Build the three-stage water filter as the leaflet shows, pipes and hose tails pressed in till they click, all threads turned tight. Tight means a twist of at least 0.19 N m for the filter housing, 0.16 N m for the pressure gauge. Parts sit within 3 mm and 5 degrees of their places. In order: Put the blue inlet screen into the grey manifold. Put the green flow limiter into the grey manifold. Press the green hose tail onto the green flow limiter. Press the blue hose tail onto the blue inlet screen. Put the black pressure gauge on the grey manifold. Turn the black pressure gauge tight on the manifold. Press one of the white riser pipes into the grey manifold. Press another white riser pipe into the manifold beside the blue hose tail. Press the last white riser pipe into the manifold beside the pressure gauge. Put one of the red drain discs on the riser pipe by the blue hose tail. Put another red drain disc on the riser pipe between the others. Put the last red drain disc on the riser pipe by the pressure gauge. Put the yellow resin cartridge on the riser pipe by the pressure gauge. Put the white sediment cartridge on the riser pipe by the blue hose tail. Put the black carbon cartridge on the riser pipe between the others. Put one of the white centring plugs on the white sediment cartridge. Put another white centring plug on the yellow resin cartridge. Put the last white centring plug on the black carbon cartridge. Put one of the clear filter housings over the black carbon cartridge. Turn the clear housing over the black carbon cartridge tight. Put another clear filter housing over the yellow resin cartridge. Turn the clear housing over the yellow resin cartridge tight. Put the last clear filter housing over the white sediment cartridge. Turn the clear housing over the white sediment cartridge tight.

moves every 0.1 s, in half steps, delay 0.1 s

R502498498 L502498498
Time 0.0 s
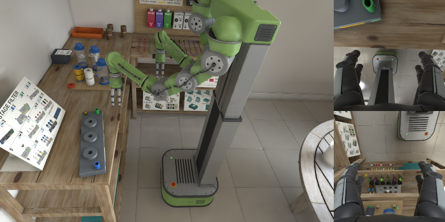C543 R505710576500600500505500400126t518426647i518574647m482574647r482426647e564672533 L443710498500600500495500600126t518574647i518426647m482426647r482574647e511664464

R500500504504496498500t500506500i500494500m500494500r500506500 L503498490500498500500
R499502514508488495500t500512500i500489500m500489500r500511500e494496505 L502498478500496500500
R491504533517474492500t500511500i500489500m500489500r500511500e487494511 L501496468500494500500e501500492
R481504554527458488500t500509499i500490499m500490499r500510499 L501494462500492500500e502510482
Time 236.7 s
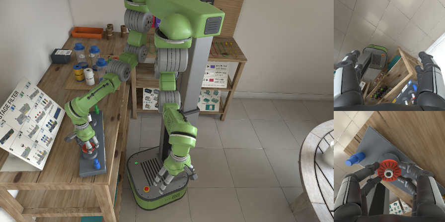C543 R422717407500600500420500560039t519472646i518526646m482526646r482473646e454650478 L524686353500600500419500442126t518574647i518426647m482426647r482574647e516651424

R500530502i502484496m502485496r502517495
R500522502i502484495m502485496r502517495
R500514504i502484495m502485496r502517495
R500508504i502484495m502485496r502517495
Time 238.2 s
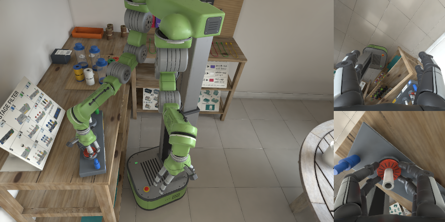C543 R422725407500600500420500560043t519470646i518528646m482528646r482471646e454653478 L524686353500600500419500442126t518574647i518426647m482426647r482574647e516651424

Rt500498500i500503500m500503500r500498500
Rt500497500i500504500m500504500r500497500
Rt500497500i500502500r500497500
Rt500499500m500501500
Ri500502500m500501500
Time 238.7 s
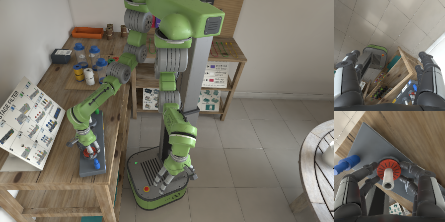C543 R422725407500600500420500560049t519466646i518532646m482532646r482468646e453653478 L524686353500600500419500442126t518574647i518426647m482426647r482574647e516651424

Rm500502500r500499500
Rt499500500
Rr500499500
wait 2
R502486504
R502470504
R500454502
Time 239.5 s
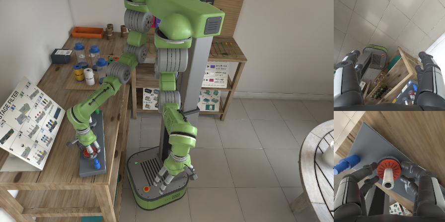C543 R422724407500600500420500560051t518467646i518533646m482533646r482467646e454653478 L524686353500600500419500442126t518574647i518426647m482426647r482574647e516651424

R500442502t500497500i500503500m500503500r500497500e500482498
R500438504t500493500i500507500m500507500r500493500e498480498
R497442508e498480498
R483452526502496498500e491486507
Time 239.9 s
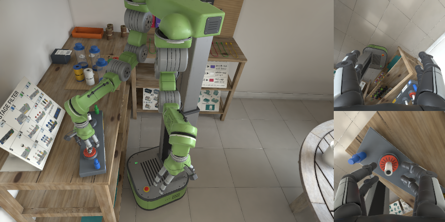C543 R422712407499600499420500560056t518464646i518536646m482536646r482464646e454649479 L524686353500600500419500442126t518574647i518426647m482426647r482574647e516651424

R469462546503490494500
R453474568503486492500
R443482583503482492500
R440490589503480492500
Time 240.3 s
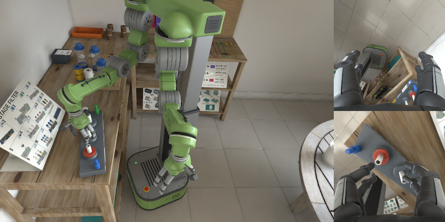C543 R416704416503600501416502554064t518460646i518540646m482540646r482460646e451647483 L524686353500600500419500442126t518574647i518426647m482426647r482574647e516651424

R440494591501480490500
R444498593501478490500
R444500595501478492500e478508537
R446502595499478492500e480512534
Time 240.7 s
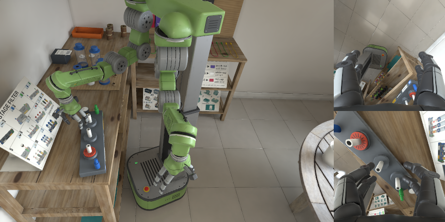C543 R402702436510600502409508541064t518460646i518540646m482540646r482460646e447647493 L524686353500600500419500442126t518574647i518426647m482426647r482574647e516651424

R450502596499476492500e480508534
R455504600497476492500e482504536
R457504601495476492500e484506536
R461504601495474492500e486504536
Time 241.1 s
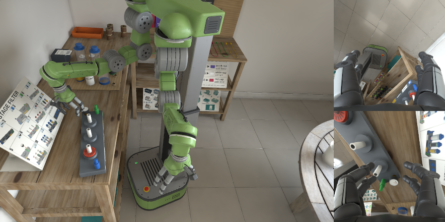C543 R390703459516599502404515522064t518460646i518540646m482540646r482460646e442650503 L524686353500600500419500442126t518574647i518426647m482426647r482574647e516651424

R465506602495474492500e488500536
R469504604493474495500e490498537
R474504606492474497500e494496539
R478502607492474497500
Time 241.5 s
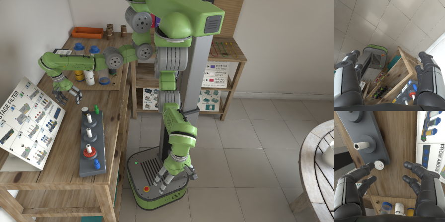C543 R382704481521598500402521501064t518460646i518540646m482540646r482460646e440650512 L524686353500600500419500442126t518574647i518426647m482426647r482574647e516651424

R482498607492474499500
R484496606492476501500
R488494606494476501500
R492490608494478503500
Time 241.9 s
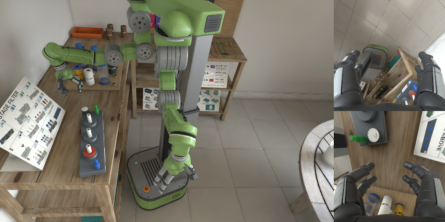C543 R377704504522598497404521481064t518460646i518540646m482540646r482460646e439650520 L524686353500600500419500442126t518574647i518426647m482426647r482574647e516651424

R494486607494480503500
R498482605496482504500
R500480605497482506500
R504478606497482506500
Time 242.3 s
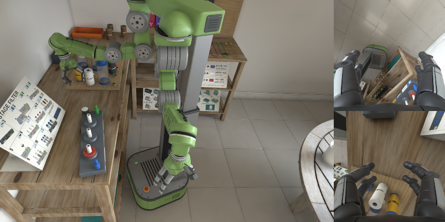C543 R376701525520598496407518467064t518460646i518540646m482540646r482460646e440650526 L524686353500600500419500442126t518574647i518426647m482426647r482574647e516651424

R506478606499484506500
R510476604499486506500
R514474603499486506500
R518474603501486508500
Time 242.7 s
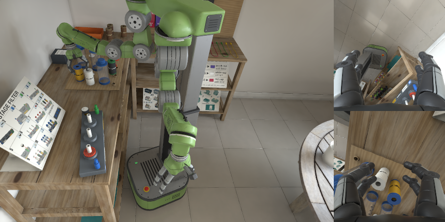C543 R377696551515599494412511454064t518460646i518540646m482540646r482460646e440649535 L524686353500600500419500442126t518574647i518426647m482426647r482574647e516651424

R521474602501486508500
R525474602501486508500
R529474601501486508500
R535476599503488506500
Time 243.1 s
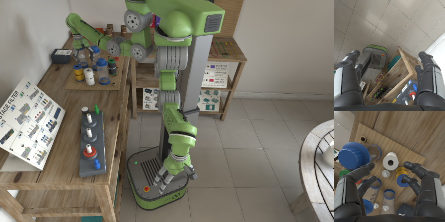C543 R380691571511599495416506446064t518460646i518540646m482540646r482460646e440649541 L524686353500600500419500442126t518574647i518426647m482426647r482574647e516651424

R539476598503488506500
R545480596503488506500
R549482595503486506500
R551490593503486506500
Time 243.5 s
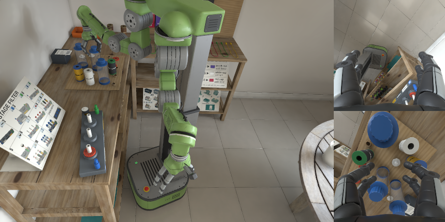C543 R388687593506600496421503438064t518460646i518540646m482540646r482460646e442647550 L524686353500600500419500442126t518574647i518426647m482426647r482574647e516651424

R554502591503488506500
R556520586502490504500
R555536580504490504500
R548556567504490504500
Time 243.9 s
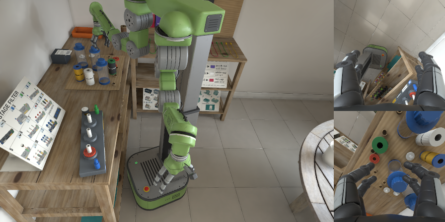C543 R399687613503600497428500431064t518460646i518540646m482540646r482460646e445650559 L524686353500600500419500442126t518574647i518426647m482426647r482574647e516651424

R540574556504492504500
R533590541504494502500
R523596528502496502500
R514596515502498502500
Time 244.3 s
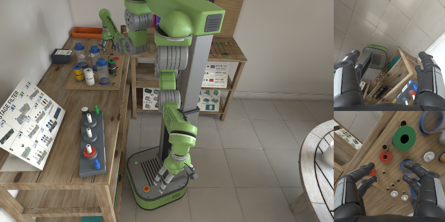C543 R408706627501600498433499426064t518460646i518540646m482540646r482460646e449664565 L524686353500600500419500442126t518574647i518426647m482426647r482574647e516651424

R509588507
R506568501
R502548500
R500538498
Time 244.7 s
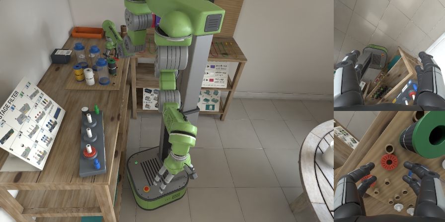C543 R410723629500600499433499426064t518460646i518540646m482540646r482460646e450668564 L524686353500600500419500442126t518574647i518426647m482426647r482574647e516651424

R500530498
R502518498
hold
R502500498
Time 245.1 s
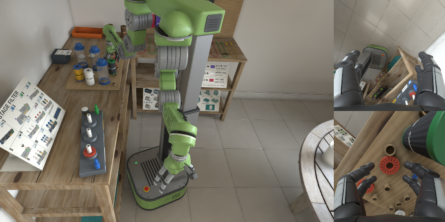C543 R410728629500600499433500426064t518460646i518540646m482540646r482460646e450669564 L524686353500600500419500442126t518574647i518426647m482426647r482574647e516651424

R500500498
hold
hold
hold
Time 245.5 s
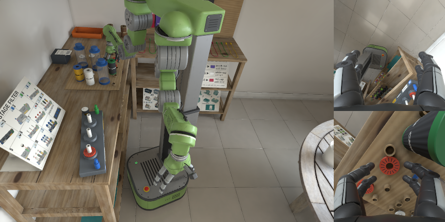C543 R410729629500600499433500426064t518460646i518540646m482540646r482460646e450669564 L524686353500600500419500442126t518574647i518426647m482426647r482574647e516651424

hold
R502498498
R504498496
hold
R502498498
R500498498
hold
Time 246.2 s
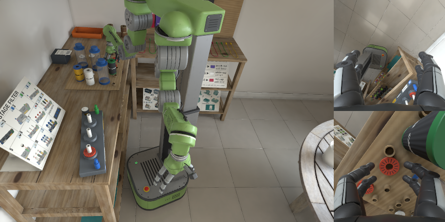C543 R410729629500600499433500426064t518460646i518540646m482540646r482460646e450669563 L524686353500600500419500442126t518574647i518426647m482426647r482574647e516651424

R502500498
R502508500
R502518500502498500500
R502526498
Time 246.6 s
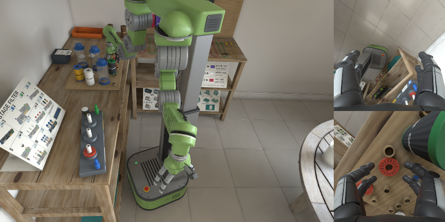C543 R410731629500600500433500425064t518460646i518540646m482540646r482460646e450669563 L524686353500600500419500442126t518574647i518426647m482426647r482574647e516651424

R502528498t500502500i500498500m500498500r500502500
R502522498t500504500i500494500m500494500r500506500
R502514498t500502500i500498500m500498500r500502500
Rt500505500i500493500m500493500r500507500
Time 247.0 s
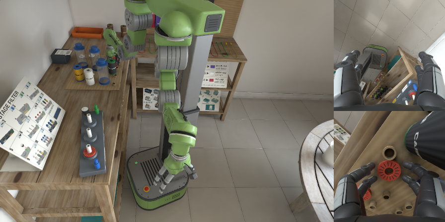C543 R410736629500600500434500425058t518463646i518536646m482537646r482463646e451670563 L524686353500600500419500442126t518574647i518426647m482426647r482574647e516651424

R502502500t500499500i500502500m500501500r500498500
Rt500502500i500498500m500498500r500502500
Rt500505500i500496500m500496500r500504500
Rt500511500i500492500m500494500
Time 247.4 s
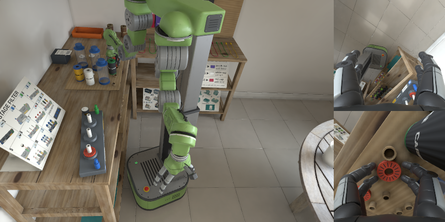C543 R410736629500600500434500425054t518465646i518535646m482535646r482465646e451670563 L524686353500600500419500442126t518574647i518426647m482426647r482574647e516651424

R502502500500500500500t500505500i500496500m500496500
Rt500505500i500496500m500496500r500504500
Ri500496500m500496500r500504500
R502502498r500504500
Rt501500500i500496500m500501500r500499500
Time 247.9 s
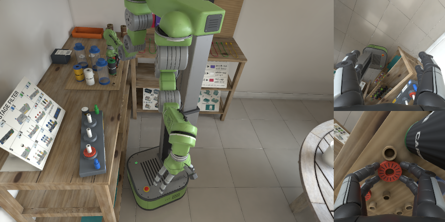C543 R410736629500600500434500425042t518473647i518530646m482530646r482469646e451670563 L524686353500600500419500442126t518574647i518426647m482426647r482574647e516651424

Rt500505499i500494499m500494499r500507499
Rt500511497i500487497m500486497r500515497
Rt500515495i500481494m500479494r500522494
Rt500513496i500482495
Rr500517495
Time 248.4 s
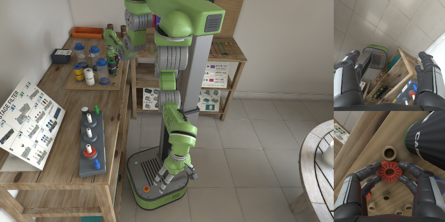C543 R410736629500600500434500425035t519476646i518527645m482529646r482473646e451670563 L524686353500600500419500442126t518574647i518426647m482426647r482574647e516651424

Rm500481495
hold
R502498500
R502486500
R502468498
R500440496
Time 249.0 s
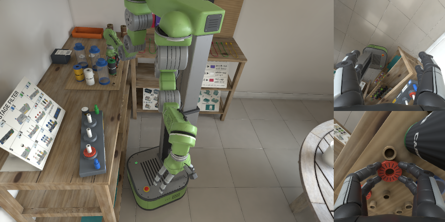C543 R410733629500600500434500425035t519476646i518527645m482528646r482473646e451670563 L524686353500600500419500442126t518574647i518426647m482426647r482574647e516651424

R497418492500500498500
R494402487499500494500
R491396477497500492500
R486398465497500490500
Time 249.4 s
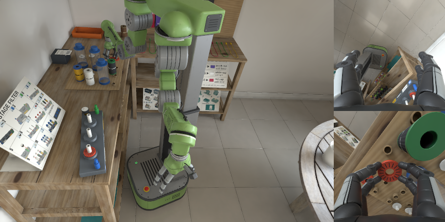C543 R409716626502600501434502425035t519476646i518527645m482528646r482473646e450668562 L524686353500600500419500442126t518574647i518426647m482426647r482574647e516651424

R479406452496500486500
R469420437496498484500
R461436424496498482500
R454454413496498484500
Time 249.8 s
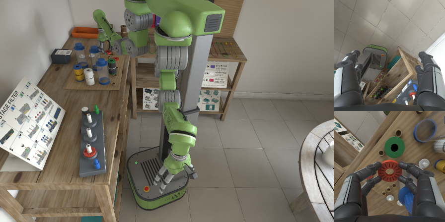C543 R403696613513599500435508425035t519476646i518527645m482528646r482473646e444655558 L524686353500600500419500442126t518574647i518426647m482426647r482574647e516651424

R449468407497498488500
R447482405497498492500
R445492406498498496500
R443500406498498498500
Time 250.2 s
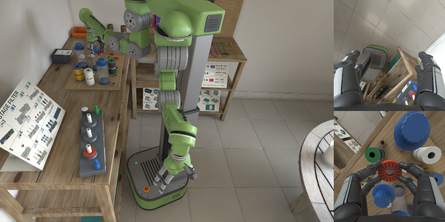C543 R393691595519598499437512424035t519476646i518527645m482528646r482473646e441647551 L524686353500600500419500442126t518574647i518426647m482426647r482574647e516651424

R445504405498498500500
R447508403498496504500
R449510403i501483496m501481495r501517495
R455512402500498504500i501483496m501481495r501517495
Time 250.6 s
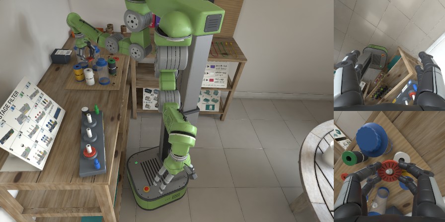C543 R381693574519598500438512422035t519476646i518527646m482528646r482473646e438645543 L524686353500600500419500442126t518574647i518426647m482426647r482574647e516651424

R459512400501498506500i501483496m501481495r501517495
R467512399i501483495m501481495r501517495
R473510398i502483495m501481495r502517495
R481510398500500502500t499511497i502483495m502481495r502517495
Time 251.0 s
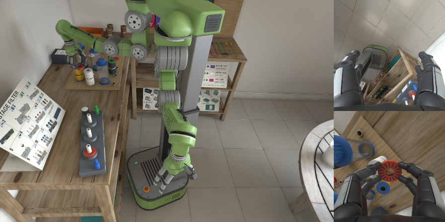C543 R372696551516599501439511422035t519476646i518527646m482528646r482473646e436646534 L524686353500600500419500442126t518574647i518426647m482426647r482574647e516651424

R490510394i502483495m502481495r502517495
R502508393500500500500i502483495m502481495r502517495
R512504392498500498500i502483495m502482495r502517495
R520502393498500498500t499510497i502484496m502482495r502516496
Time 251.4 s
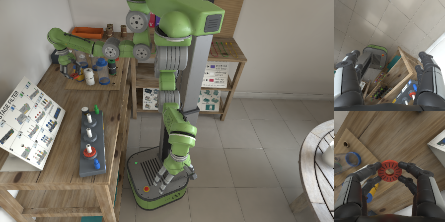C543 R371698528516599502439512422036t519476646i518527646m482528646r482473646e437646526 L524686353500600500419500442126t518574647i518426647m482426647r482574647e516651424

R527500396498500498500i502484496m502483495r502516496
R533500398i502485496m502483495r502515496
R539502401i502485496m502484496r502515496e523500471
R543500403498498500500i502485496m502484496r502515496e525508473
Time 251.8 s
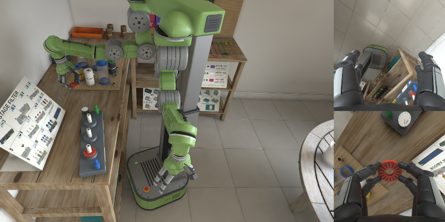C543 R378698502517599502439512422036t519476646i518527646m482528646r482473646e443644518 L524686353500600500419500442126t518574647i518426647m482426647r482574647e516651424

R545500402i502485496m502484496r502515496e523514475
R547500402496496502500t499509497i502485496m502484496r502515496
R550500404496496504500i502485496m502484496r502515496
R552500406497496506500i502485496m502484495r502515496
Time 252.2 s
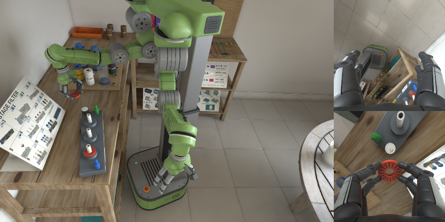C543 R387699483515599502441510420036t519476646i518527646m482528646r482473646e447646514 L524686353500600500419500442126t518574647i518426647m482426647r482574647e516651424

R552502408497496506500t499510497i502485496m502482495r502516496
R552502408497496506500i502484495m502482495r502516495
R554502407497496506500t499511497i502484495m502482495r502517495
R556504407497494506500i502484495m502482495r502517495
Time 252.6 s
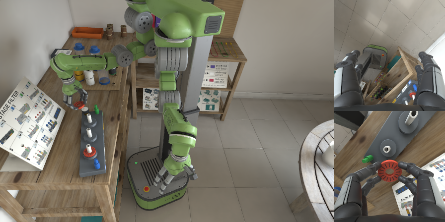C543 R399699462510600501443506418036t519476646i518527646m482528646r482473646e453646509 L524686353500600500419500442126t518574647i518426647m482426647r482574647e516651424

R554508409497494508500i502484496m502482495r502517495
R553514416499494508500t499510497i502485496m502483495r502516495
R548516422499496508500i502485496m502483495r502516495
R540520439497496506500i503485496m503484496r503515496
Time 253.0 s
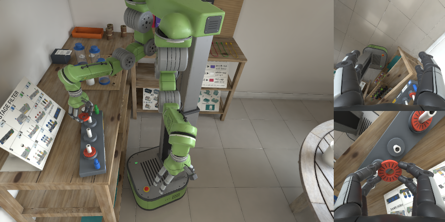C543 R410702443503600501446503416036t519476646i518527646m482528646r482473646e456647503 L524686353500600500419500442126t518574647i518426647m482426647r482574647e516651424

R529522456496496504500i503486496m503484496r503515496
R517520476i503486496m503484495r503515496
R507516491498500502500i503486496m503483495r503515496
R502512500i503485496m503483495r503515496
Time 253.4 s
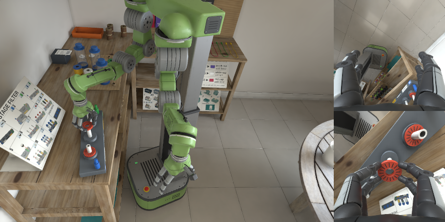C543 R416706434501600501448501415036t519476646i518527646m482528646r482473646e457649498 L524686353500600500419500442126t518574647i518426647m482426647r482574647e516651424

R500506502i503485496m503483496r503515496
R500504504i503485496m503483496r503516496
R500504504i503485496m503483495r503515496
Ri503485496m503483495r503515496
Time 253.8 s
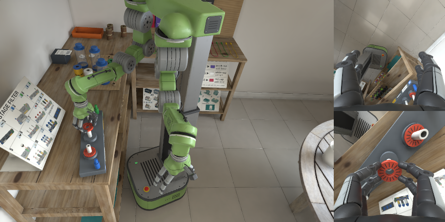C543 R416708433500600500447500415036t519476646i518527646m482528646r482472646e457650498 L524686353500600500419500442126t518574647i518426647m482426647r482574647e516651424

R502502504i503486496m503484495r503515496
Rt499509497i503486496m503484495r503515495
Ri503486496m503484495r503515495
R500500502i503486496m503484495r503515495
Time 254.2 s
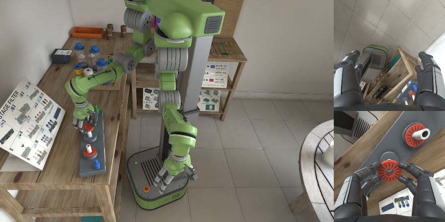C543 R416709434500600500447500415036t519475646i518527646m482528646r482472646e458651498 L524686353500600500419500442126t518574647i518426647m482426647r482574647e516651424

Rt499511497i503484496m503482495r503517496
Ri503484495m503481494r503518495
Ri503483495m503481494r503518495
Rt499512496i503483495m503481494r503518495
Ri503484495m503482495r503518495
Ri503484495m503482495r503518495
Ri503484496m503482495r503518495
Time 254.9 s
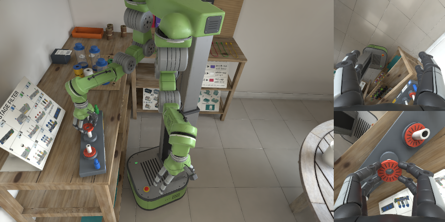C543 R416709434500600500447500415036t519475646i518527646m482528646r482472646e457651498 L524686353500600500419500442126t518574647i518426647m482426647r482574647e516651424

R501498506i503484496m503482495r503518495
Ri503484495m503482494r503518495
Ri503483495m503481495r503518495
Ri503483495m503481495r503518495
Ri503484495m503481495r503518495
Ri503484495m503481494r503518495
R502502504i503484495m503481494r503518495
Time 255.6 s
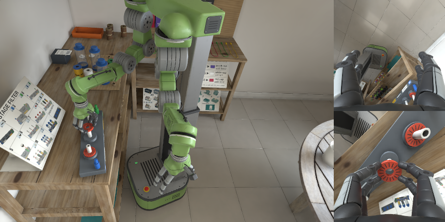C543 R416709434500600500447500415036t519476646i518527646m482528646r482472646e458651499 L524686353500600500419500442126t518574647i518426647m482426647r482574647e516651424

R504506504i503484495m503481494r503518495
R504508502i504484495m503481494r504518495
R502508502i504484495m504481494r504518495
R500508504i504484495m504481494r504518495
